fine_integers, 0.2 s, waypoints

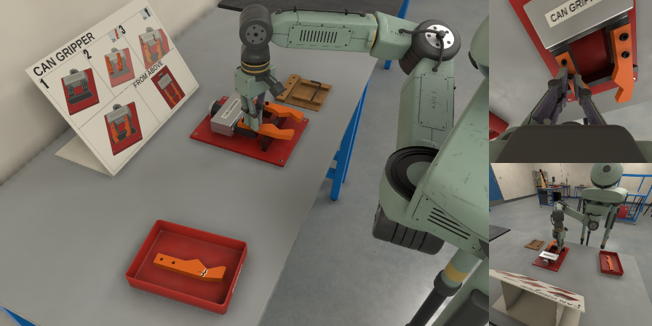R 653 -112 83, 0 1 -100, -18 -98 -1, 10. Base. Camera 185 507 712, 45 -55 -71, -79 -62 -2
65293,-11228,8255,-31238,2791,-35,1029,0,0,0

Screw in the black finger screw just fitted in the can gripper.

65241,-11542,8264,-31146,-3903,-4,2385,-3,5,1
